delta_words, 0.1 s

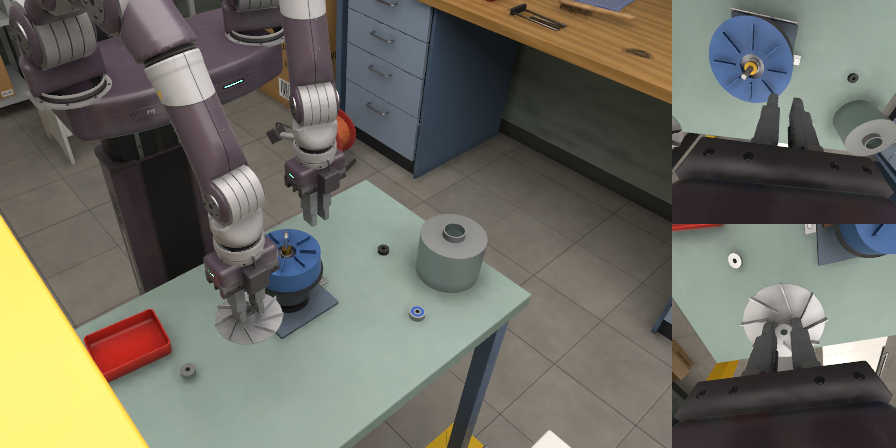R -125 692 593, 0 100 1, 77 -1 64, 21. L -25 675 795, 0 100 1, 77 -1 64, 17. Base. Camera 886, 1 66 75, 100 -2 0

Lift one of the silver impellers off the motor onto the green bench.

R left 4 down 54 near 15 tipnear 1 close 21 L left 22 down 2 near 36 tipaway 0 close 2 B500500500
